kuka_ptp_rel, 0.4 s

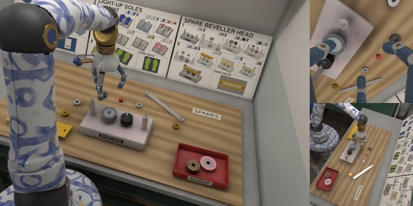R joints -27 15 -27 100 8 67 -7, 484 32 154, -1 0 -100, 100 8 -1, 86, tips 0 -56 147, 42 24 147, -43 25 147. Torso joints 487. Base. Camera -146 -237 721, 73 10 -67, 25 -96 13

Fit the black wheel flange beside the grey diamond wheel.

PTP_REL {A1 0.76, A2 8.56, A3 1.75, A4 -9.09, A5 2.84, A6 1.09, A7 1.68}
GRIP(55.5)
SET_thumb({thumb_x 0.0, thumb_y 11.5, thumb_z -3.0})
SET_index({index_x -9.5, index_y -5.1, index_z -11.2})
SET_middle({middle_x 9.8, middle_y -5.3, middle_z -11.3})
